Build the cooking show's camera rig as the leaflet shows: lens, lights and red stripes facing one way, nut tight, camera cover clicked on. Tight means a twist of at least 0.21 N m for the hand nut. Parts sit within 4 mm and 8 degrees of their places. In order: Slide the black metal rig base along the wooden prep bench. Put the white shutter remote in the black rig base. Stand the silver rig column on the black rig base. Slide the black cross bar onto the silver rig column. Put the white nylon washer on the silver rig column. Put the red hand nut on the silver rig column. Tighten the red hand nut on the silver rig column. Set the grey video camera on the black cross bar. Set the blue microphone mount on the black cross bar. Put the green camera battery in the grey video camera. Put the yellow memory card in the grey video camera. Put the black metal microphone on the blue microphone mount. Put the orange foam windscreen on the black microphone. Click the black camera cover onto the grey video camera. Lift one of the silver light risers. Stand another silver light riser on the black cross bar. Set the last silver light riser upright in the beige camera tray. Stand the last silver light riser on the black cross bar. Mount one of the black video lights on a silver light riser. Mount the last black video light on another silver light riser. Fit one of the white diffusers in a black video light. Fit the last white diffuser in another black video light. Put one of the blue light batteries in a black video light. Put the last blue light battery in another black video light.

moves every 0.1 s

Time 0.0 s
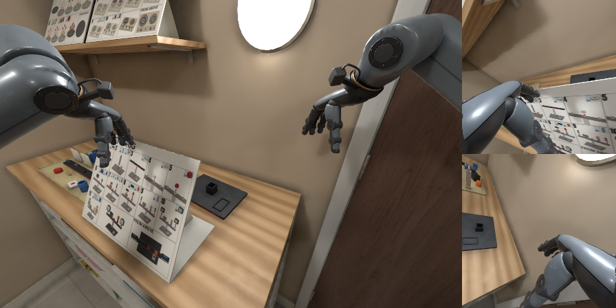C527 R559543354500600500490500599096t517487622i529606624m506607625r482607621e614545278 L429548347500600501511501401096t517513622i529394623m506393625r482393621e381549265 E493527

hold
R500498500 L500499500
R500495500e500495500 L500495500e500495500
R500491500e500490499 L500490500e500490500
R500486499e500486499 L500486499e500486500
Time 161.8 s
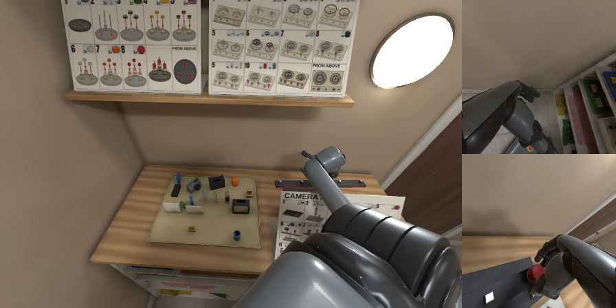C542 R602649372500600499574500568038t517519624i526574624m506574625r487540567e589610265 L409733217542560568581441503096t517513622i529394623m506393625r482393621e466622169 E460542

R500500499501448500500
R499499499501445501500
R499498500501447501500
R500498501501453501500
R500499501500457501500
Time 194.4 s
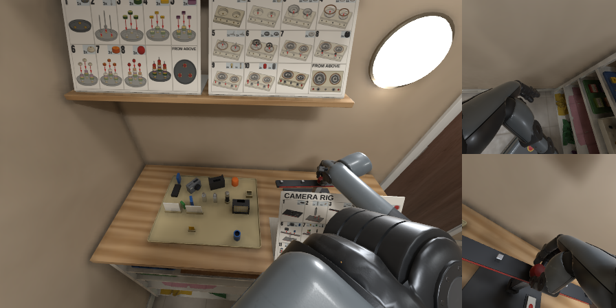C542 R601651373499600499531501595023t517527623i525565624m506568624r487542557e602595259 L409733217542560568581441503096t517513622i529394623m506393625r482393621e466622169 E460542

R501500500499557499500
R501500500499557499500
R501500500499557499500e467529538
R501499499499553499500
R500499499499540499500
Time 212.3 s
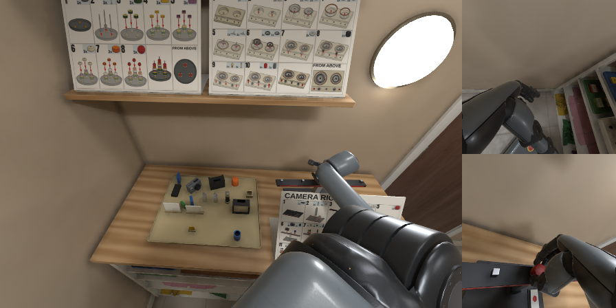C542 R601650373499600500552500585021t517529623i525564623m506568624r487542557e595604260 L409733217542560568581441503096t517513622i529394623m506393625r482393621e466622168 E460542

R501498498499507500500
R501498498500507500500
R502499498500508500500
R502499498499514500500
R502499498499520500500
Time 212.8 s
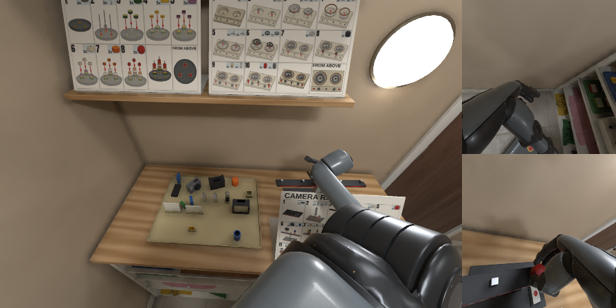C542 R601650373499600500567501574021t517529623i525564623m506568624r487542557e591608263 L409733217542560568581441503096t517513622i529394623m506393625r482393621e466622169 E460542

R502499498499522499500
R502499498499521499500
R502499498500516500500
R501499498500510500500e496502508
R501499498499508500500
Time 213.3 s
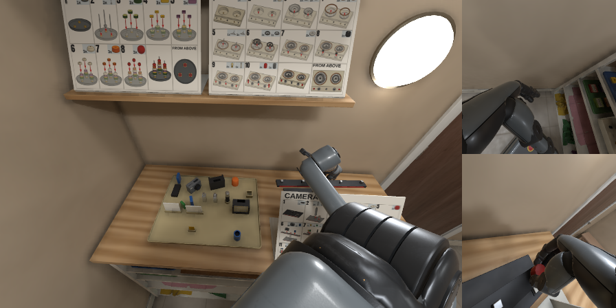C542 R601650373500600501587500549021t517529623i525564623m506568624r487542557e586613269 L409733217542560568581441503096t517513622i529394623m506393625r482393621e466622169 E460542

R502499498499508500500
R501499499499507501500
R501499499499508501500t503533486i499487496m500481492r500501499
R501499498500514500500
R502499498500518500500
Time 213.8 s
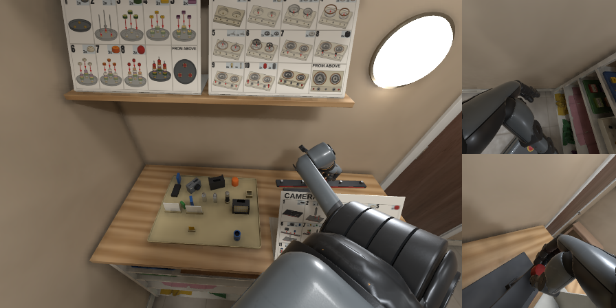C542 R601651373500600501595500532021t516529623i525564624m506568624r486543556e582615273 L409733217542560568581441503096t517513622i529394623m506393625r482393621e466622169 E460542

R501499498499513500500
hold
hold
Rt504526490i499490497m500485494
Rt501509497i500497499m500495498
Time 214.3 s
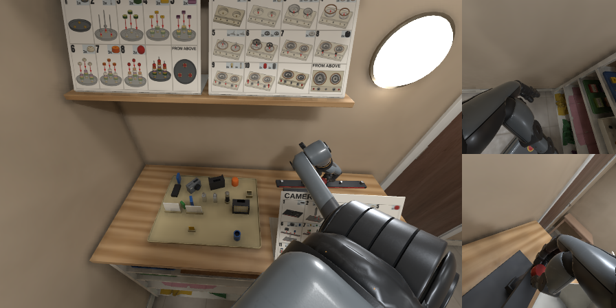C542 R601651372500600501598500521021t515529623i525564624m506568624r486543556e580616276 L409733217542560568581441503096t517513622i529394623m506393625r482393621e466622169 E460542

Rt500499500i500501500m500501500
Rt500499500m500501500
Rt500499500i500502500m500502500
R500499499t500499500i500502500m500502500
Rt500495500i501506500m500505500r500499502
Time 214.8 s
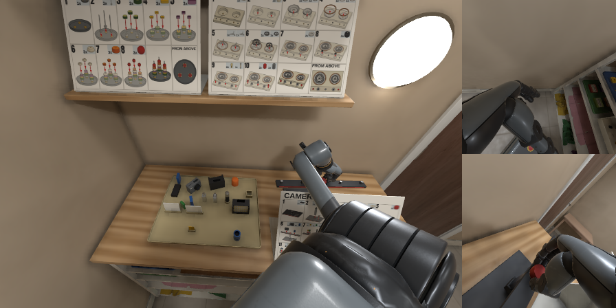C542 R602650372500600500598500521028t515525623i525567624m506571624r486543556e580616277 L409733217542560568581441503096t517513622i529394623m506393625r482393621e466622169 E460542

Rt501493500i501509501m500505500r500499505
Rt502493500i501507501m500503500r500499506
Rt501497500i500503501m500499500r500499505
R500500500500498500500t501500500m500499500r500499505
R501501499500487500500r500499504
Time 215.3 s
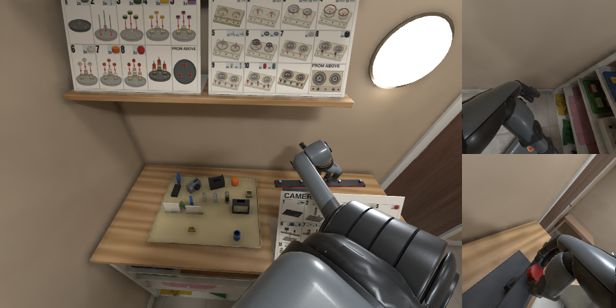C542 R602650372500600500597500525039t517519623i526574625m506574624r487541564e580616276 L409733217542560568581441503096t517513622i529394623m506393625r482393621e466622169 E460542

R502501498499474500500t500503500i500497500m500498500r500499504e520489477
R502500498499460500500t500504500r500500502
R500499499500450500500t501516497i499492498m500493498r500500499
R499499499501457500500t500500501i500499500m500499500r500500501e526476472
R500499500502472500500t501509499i500495499m500496499r500500499
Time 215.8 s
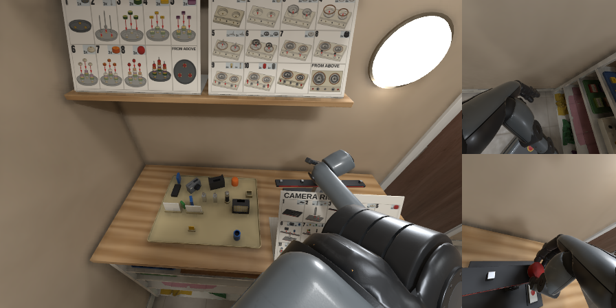C542 R602650372501600499556500583029t517525623i526570624m506570624r487540566e593606262 L409733217542560568581441502096t517513622i529394623m506393625r482393621e466622169 E460542

R500499501501486501500t501519494i499488497m500491497r500500497
R499500501500495501500t504534486i499481494m500484494r500500497
Rt503529489i499483495m500488496r500500497
Rt503522493i499483496m500490498r500500497
hold
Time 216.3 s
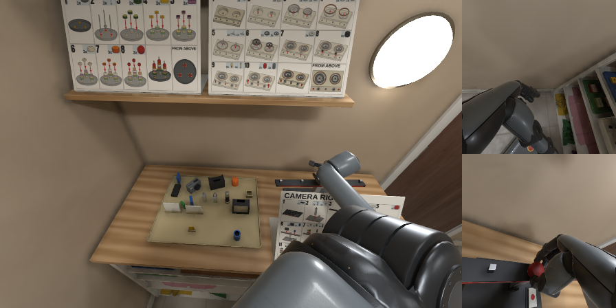C542 R602651372500600499549501587022t517529622i526569624m506566623r487540562e595603260 L409733217542560568581441503096t517513622i529394623m506393625r482393621e466622169 E460542

Rt503521493m500491497r500500497
Ri499484495r500500497
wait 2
Rt503523492r500501498
hold
R500500500
Rr500502499
hold
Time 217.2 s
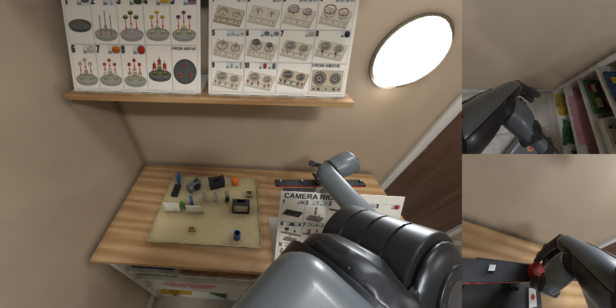C542 R602651372500600499550500587022t517528623i525568625m506565623r486542556e595604260 L409733217542560568581441503096t517513622i529394623m506393625r482393621e466622169 E460542

hold
R499500501501505500500
R498500503501511500500
R498500502500513500500
R499500502500513500500t505527490i499484495m500490496
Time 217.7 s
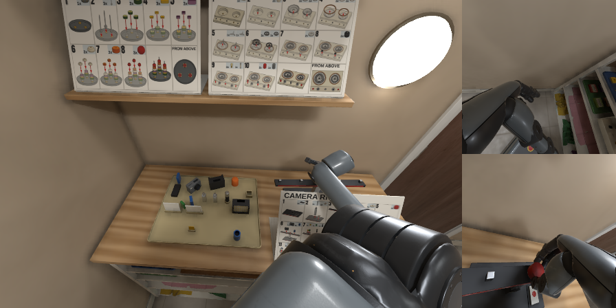C542 R601651373500600500562500578023t514528623i525567624m506565623r486543556e592606262 L409733217542560568581441503096t517513622i529394623m506393625r482393621e466622169 E460542

R500500501500513500500t507530488i499482494m500488495
R500500501500513500500t508534486i498480493m500486494
R500500501500513500500
R500500501501513500500t509533486
R500500501500513499500
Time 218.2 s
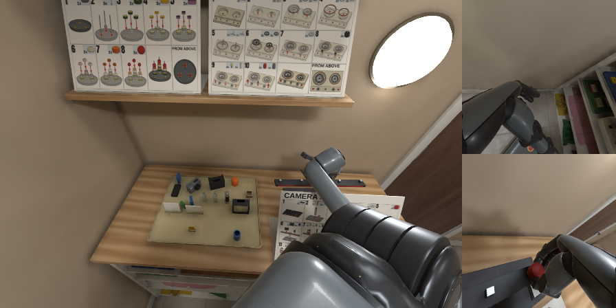C542 R601651373500600500579500562022t514528622i525567624m506565623r486543556e588611266 L409733217542560568581441503096t517513622i529394623m506393625r482393621e466622169 E460542

R500500501500513499500e495504509
R500500501500508500500
R501500501500503500500
hold
Rt510534486m500487495
R500500501t508526491i499485496m500490497
Rt503509498i500495499m500496499
Rt500499500i500501500m500501500
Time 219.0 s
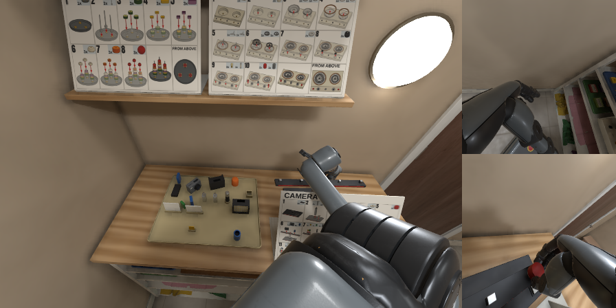C542 R601651373501600500584500554023t514527623i525567625m506566623r486543556e587612269 L409733217542560568581441503096t517513622i529394623m506393625r482393621e466622169 E460542

R500500501t500499500
Rt500499500i500502500m500502500
Rt501499500i500502500m500502500
Rt501494500i501506500m500506500r500499502
Rt503493500m500506501r500499505
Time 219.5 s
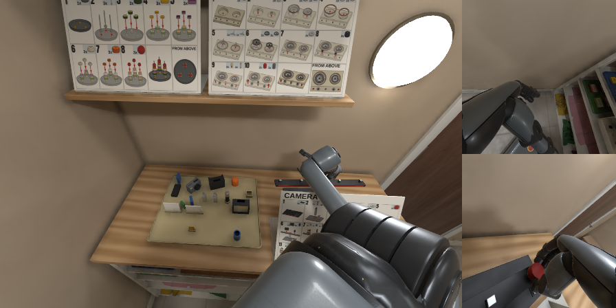C542 R601651373501600500584500554030t514523623i526571625m506569623r486543556e587612269 L409733217542560568581441503096t517513622i529394623m506393625r482393621e466622169 E460542

Ri500503500m500504501r500499505
Rt502499501m500502501r500499505
R500500500500498500500r500499505
R500500501500488500500r500499504
R500500501501474500500t501503500i500497500m500498500r500499504
